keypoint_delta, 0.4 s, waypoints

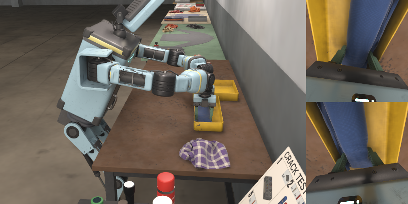R 252 682 1494, 0 100 0, 99 0 -13, 63. L 272 682 1649, 0 100 0, -99 0 13, 63. Base. Camera 701, -1 37 93, 100 1 0

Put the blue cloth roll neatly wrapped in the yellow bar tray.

R498500501506500498495500500 L497500500507500499495500500
